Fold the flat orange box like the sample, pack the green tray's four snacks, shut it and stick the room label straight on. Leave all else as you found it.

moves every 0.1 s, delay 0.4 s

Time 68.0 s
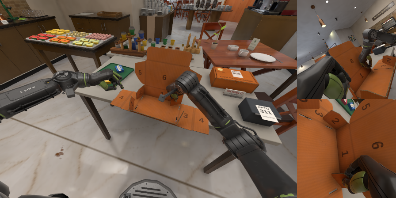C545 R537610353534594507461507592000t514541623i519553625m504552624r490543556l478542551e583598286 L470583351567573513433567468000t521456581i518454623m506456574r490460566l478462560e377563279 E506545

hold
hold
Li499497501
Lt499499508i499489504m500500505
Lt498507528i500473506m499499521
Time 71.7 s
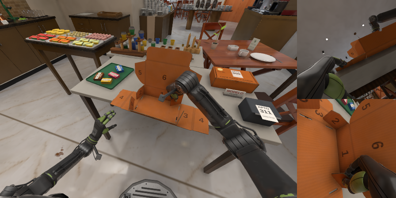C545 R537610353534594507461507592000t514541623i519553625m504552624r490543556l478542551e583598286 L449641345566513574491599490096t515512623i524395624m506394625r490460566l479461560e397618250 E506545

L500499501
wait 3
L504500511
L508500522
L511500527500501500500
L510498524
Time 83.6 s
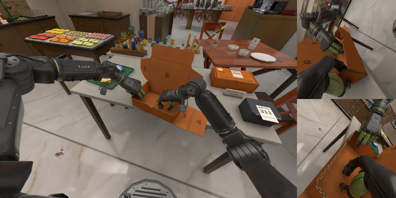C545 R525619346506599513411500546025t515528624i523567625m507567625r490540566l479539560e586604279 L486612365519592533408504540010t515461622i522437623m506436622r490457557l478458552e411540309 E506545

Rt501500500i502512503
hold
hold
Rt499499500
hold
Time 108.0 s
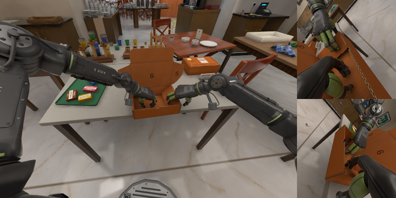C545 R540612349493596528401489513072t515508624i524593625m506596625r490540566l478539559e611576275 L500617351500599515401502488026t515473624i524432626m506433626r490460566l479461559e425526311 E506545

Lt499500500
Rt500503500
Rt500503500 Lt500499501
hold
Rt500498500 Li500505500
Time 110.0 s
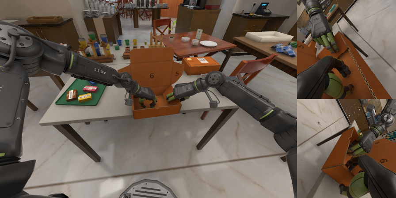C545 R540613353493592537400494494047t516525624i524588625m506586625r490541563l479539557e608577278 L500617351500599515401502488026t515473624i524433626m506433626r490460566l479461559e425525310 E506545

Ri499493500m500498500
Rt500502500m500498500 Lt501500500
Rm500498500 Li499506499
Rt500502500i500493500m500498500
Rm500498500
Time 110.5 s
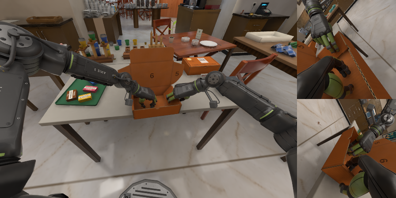C545 R540613353493592537400495494043t516528624i524586625m506584625r490541563l479539557e608577278 L500617351500599514401502488026t515473624i524432625m506433626r490460566l479461559e425525310 E506545

Ri500493500m500498500
Rt500501500i499493500m500498500
Rt500502500m500498500 Li500506500
Ri499493500m500498500
Rt500502499
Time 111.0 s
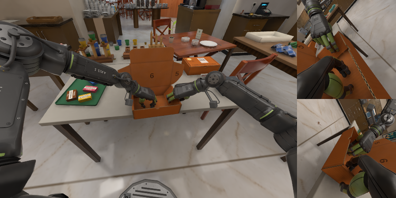C545 R540613353493592537400495494038t516530624i524584626m506582625r490541563l479539557e608577278 L500617351500599514401502488026t515473624i523433625m506433626r490460566l479461559e425525310 E506545

Ri500493499m500498499
Lt499500500i500505499
Rm500498500
hold
hold
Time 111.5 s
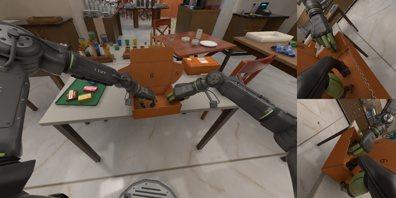C545 R540613353493592537400495494034t516532623i524582626m506580625r490541563l479539557e608577278 L500617351500599514401502488026t516473624i523433626m506433626r490460566l479461559e425526310 E506545

Lt499501500
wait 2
Rt500501500
Lt498501501
Ri499495500 Li500504499
hold
Rm500499500
Ri500495500
hold
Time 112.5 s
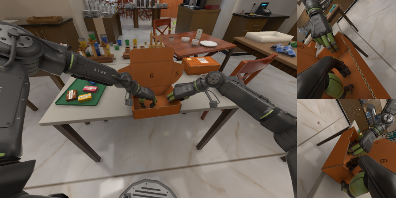C545 R540613353493592537400495494032t516533623i524580625m506579625r490541563l479539557e608577278 L500617351500599514401502487026t516473624i523433625m506433626r490460566l479461559e425525310 E506545

Lt499503501i501504500
Ri500494499 Lt499504501
Lt499504500
Li500503500
Rm500499500 Lt498504500
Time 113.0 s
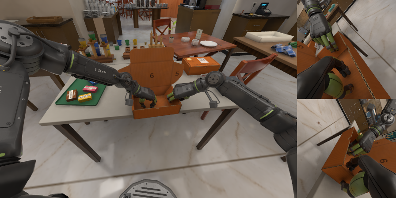C545 R540613353493592537400495494031t516533623i524580626m506579625r490541563l479539557e608577278 L500617351499599514401501488024t515472624i523433625m506433626r490460566l479461559e426525310 E506545

R500499500 Lt498504500i500502500
hold
hold
Lt500502501i500501500
Rt500501500
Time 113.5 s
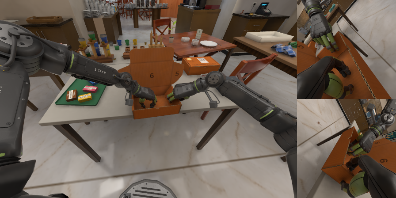C545 R540613353493592537400495494030t516533623i524579625m506578625r490541563l479539557e608577278 L500617351500599514401502488025t515474624i524434625m506433626r490460566l479461559e425525310 E506545

hold
Ri499495500m500499500 Lt501501501i500501501
Li500501500
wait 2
Rm500499499 Lt502502500i500501500
hold
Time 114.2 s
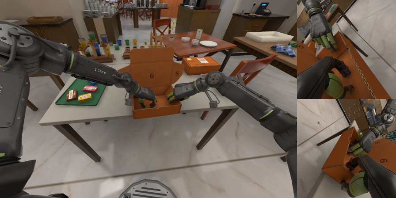C545 R540613353493592537400495494029t516534623i524578626m506578625r490541563l479539557e608577278 L500617351499599514401501488026t514474625i524433625m506433626r490460566l479461559e425525311 E506545

hold
Rm500499500
Lt503502500
Li500500501
Lt503501500
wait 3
Ri500495499 Lt502500501
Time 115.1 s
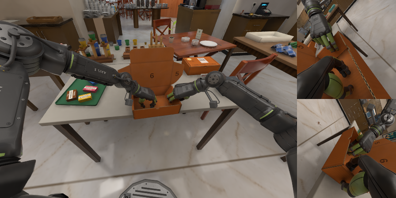C545 R540613353493592537400495494028t516534623i524578626m506577625r490541563l479539557e608577278 L500617351500599514401502488027t515475624i524433625m506433626r490460566l479461559e425525311 E506545

hold
hold
Li500500501
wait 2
Rt499501500
Lt502500500
hold
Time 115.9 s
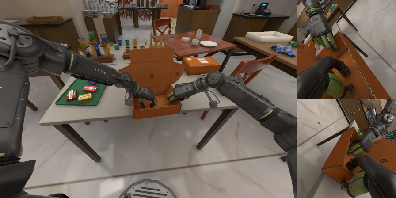C545 R540613353493592537400495494028t516534623i524577625m506577624r490541563l479539557e608577278 L500617351500599514401502488026t515474625i524433626m506433626r490460566l479461559e425525311 E506545

Li501499500
hold
Lt502500499
hold
hold
Li500499501
hold
Lt501499501
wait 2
Lt500500501
hold
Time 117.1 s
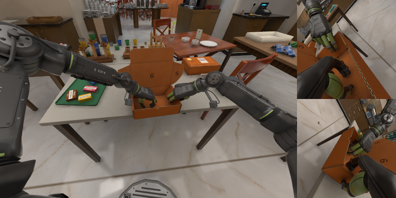C545 R540613353493592537400495494027t515535623i524577625m506577624r490541563l479539557e608577278 L500617351500599514401502488026t516474624i524433625m506433626r490460566l479461559e425526311 E506545

hold
hold
Lt499501500
Lt499502500
hold
hold
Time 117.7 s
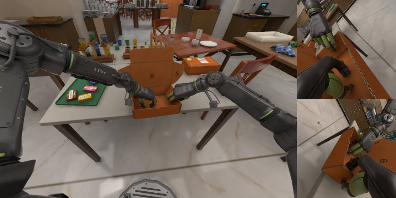C545 R540613353493592537400495494027t515535623i524577625m506577624r490541563l479539557e608577278 L500617351499599514401501488026t516473625i524433625m506433626r490460566l479461559e425525310 E506545

hold
Lt499502500
Lt498502500
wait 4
R500499500500499497500t500499500m500499500
R500499500500498494500t500494501r500500501l500500501
R500498499501497492500t500488501i500497500m500498500r500500502l500500502 Lt498501500i501499501
R500498499501497493500t500486502m500498501
R500499499500498496500r500500502 Lt497501500
Ri500495500
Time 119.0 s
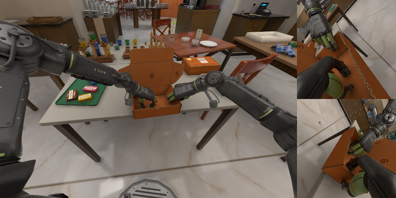C545 R540613353496593537400499493028t515534623i524577625m506576624r490540563l479539557e608576279 L500617351500599514401502488026t516474624i523433625m506433626r490460566l479461559e425525311 E506545

Rt500498500m500498500 Lt499501500
Rt500506500i500499500m500499500 Li501498501
Ri500501500 Lt501500500
hold
Rt500505500
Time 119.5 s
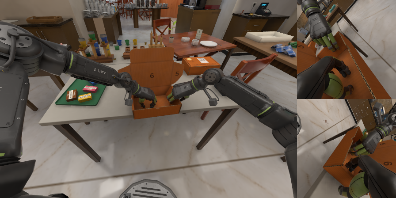C545 R540612353501593538401505490041t515520625i524576626m506575625r490540566l478539559e607574280 L500617351500599514401502488027t513474624i524433625m506433626r490460566l479461559e425526310 E506545

Rt500505500m501500500 Lt501500500
Rt500505500 Lt502500500
Rt500504500
Rt500505500m500499500
hold
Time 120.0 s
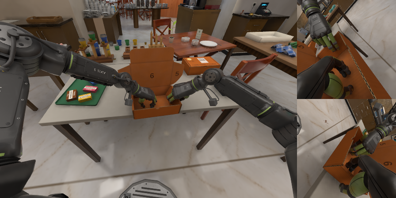C545 R540612352501593538401505490033t515528625i524578626m506575626r490540566l478539559e607574280 L500617351500599514401502488027t514474624i524433625m506433626r490460566l479461559e425526310 E506545

Rt500505500 Lt502499501i500497501
Rt500505500
Rt500505500
Rt500505500 Lt502500500
Rt500501499
